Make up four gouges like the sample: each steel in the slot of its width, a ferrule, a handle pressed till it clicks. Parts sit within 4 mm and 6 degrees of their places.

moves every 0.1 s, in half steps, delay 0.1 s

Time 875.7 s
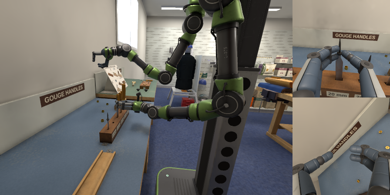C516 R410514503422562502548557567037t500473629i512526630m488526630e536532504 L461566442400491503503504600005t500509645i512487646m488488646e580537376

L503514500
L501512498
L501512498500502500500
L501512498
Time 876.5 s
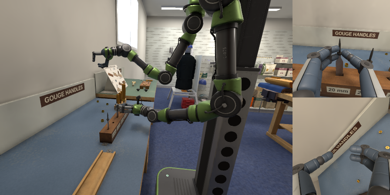C516 R410514503422562502548557567037t500473629i512526630m488526630e536532504 L461570442400491504503504600005t500509645i512487646m488488646e579537377

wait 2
L503500500
L503502500
L501506498
L501508498
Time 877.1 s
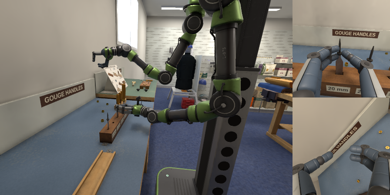C516 R410514503422562502548557567037t500473629i512526630m488526630e536532504 L461571442400491504503504600005t500509645i512487646m488488646e578537377

L501510498
L503512500
L503512500
hold
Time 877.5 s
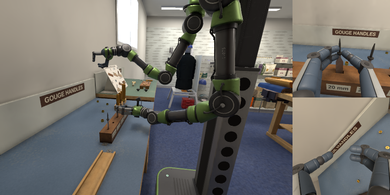C516 R410514503422562502548557567037t500473629i512526630m488526630e536532504 L461573442400491504503504600005t500509645i512487646m488488646e578537378

Lm500509497
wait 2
Rt500500501i500500501m500500501
Rt500494506i500506506m500506506
Rt500479515i500520514m500520514
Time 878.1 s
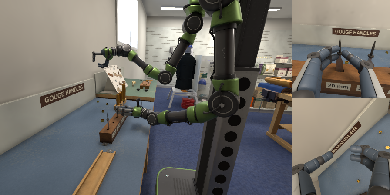C516 R410514503422562502548557567037t500472630i512527631m488527631e536532504 L461574442400491504503504600005t500509645i512487646m488488646e577537378

Rt500463516i500537516m500537516
Rt500462511i500540510m500540510
Rt500475504
Rt500487499i500514499m500514499
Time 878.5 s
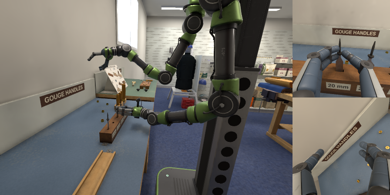C516 R410514503422562502548557567114t500435647i512566648m488566647e536532504 L461574442400491504503504600005t500509645i512487646m488488646e577537378

Rt500494498
Rt500496499
Lt500492497i500508497m500507497
L501498498t500497499i500503499m500502499
